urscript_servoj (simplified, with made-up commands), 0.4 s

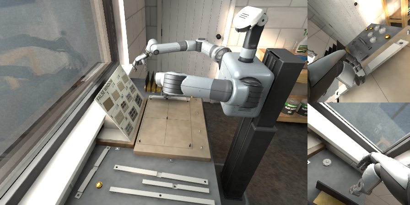R joints 47 82 -46 92 74 -53 26, 661 -436 128, 0 1 -100, 100 -1 0, 64, tips 17 5 124, 27 85 125, 6 86 125, -13 40 67. L joints 96 23 -97 98 98 -29 -5, 439 -209 35, -1 -1 -100, 6 100 -1, 18, tips 17 -26 123, 25 -61 125, 6 -61 125, -14 -59 120. Torso joints 671. Base. Camera 379 858 718, 11 -81 -57, -99 -13 -1
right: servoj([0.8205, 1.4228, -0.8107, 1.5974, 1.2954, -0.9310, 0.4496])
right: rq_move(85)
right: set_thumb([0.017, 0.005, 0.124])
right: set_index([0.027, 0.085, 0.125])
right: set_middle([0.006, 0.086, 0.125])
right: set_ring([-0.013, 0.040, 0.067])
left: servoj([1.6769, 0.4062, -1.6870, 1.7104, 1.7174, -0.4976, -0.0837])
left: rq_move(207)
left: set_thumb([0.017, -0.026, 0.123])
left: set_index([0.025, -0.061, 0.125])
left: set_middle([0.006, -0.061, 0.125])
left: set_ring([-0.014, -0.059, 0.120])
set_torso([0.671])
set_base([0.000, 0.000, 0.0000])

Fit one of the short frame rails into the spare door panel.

right: rq_move(171)
right: set_thumb([0.017, 0.021, 0.124])
right: set_index([0.025, 0.066, 0.125])
right: set_middle([0.006, 0.067, 0.125])
left: servoj([1.6574, 0.3889, -1.7014, 1.6931, 1.6972, -0.4833, -0.0830])
left: rq_move(246)
left: set_thumb([0.020, -0.058, 0.112])
left: set_index([0.024, -0.044, 0.118])
left: set_middle([0.006, -0.054, 0.121])
left: set_ring([-0.014, -0.055, 0.118])
set_base([0.000, 0.000, 0.0002])
